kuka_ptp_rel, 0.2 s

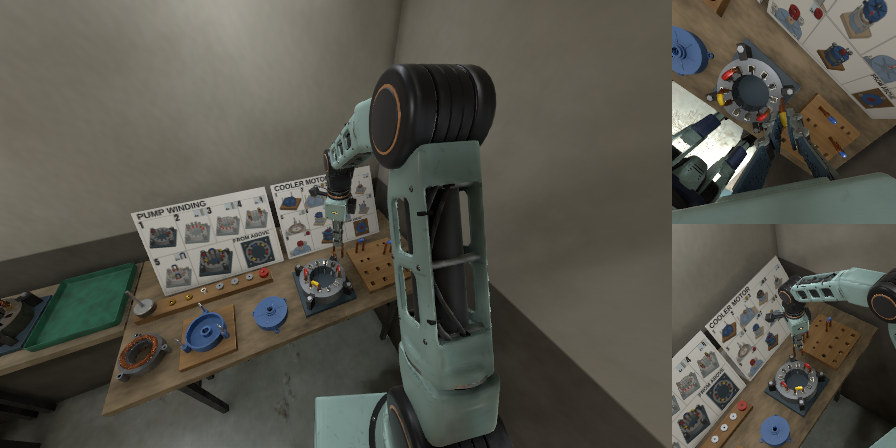R joints -8 30 4 98 -3 52 -62, 525 97 157, 0 0 -100, 97 -26 0, 10. Torso joints 425. Base. Camera 3 132 696, 74 -4 -67, -5 -100 0

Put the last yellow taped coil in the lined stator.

PTP_REL {A1 -3.28, A2 -0.07, A3 -0.78, A4 0.63, A5 0.78, A6 -0.50, A7 9.10}
GRIP(6.7)
